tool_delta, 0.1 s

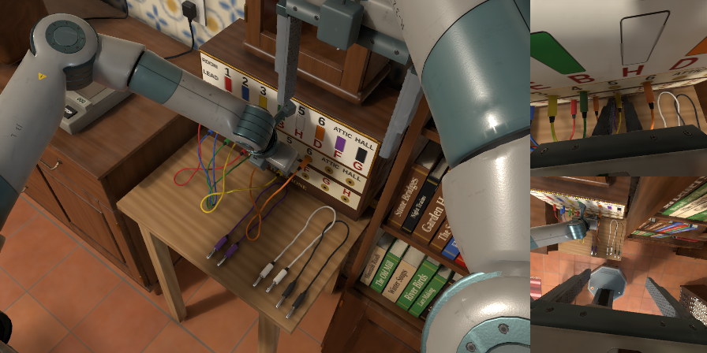R 93 367 374, 0 100 0, 80 0 -60, 128. L 64 838 677, 27 89 36, 80 0 -60, 20. Base. Camera 917, 2 79 61, 100 -3 0

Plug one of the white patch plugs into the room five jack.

R500500500 L494504447500499502500
